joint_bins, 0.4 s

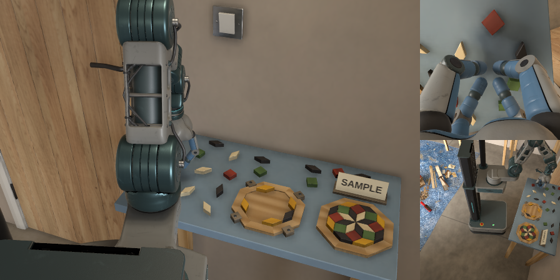R joints -4 3 13 132 0 35 -7, 510 14 866, 0 0 -100, 99 13 0, 20, tips 0 -19 157, 19 0 157, 0 20 157, -20 0 157. Torso joints 582. Base. Camera -432 -164 1626, 81 7 -58, 8 -100 -1

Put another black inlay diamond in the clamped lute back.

111 123 144 106 128 135 148 32 128 128 128 128 128 128 128 128 128 128 128 128 128 128 128 128
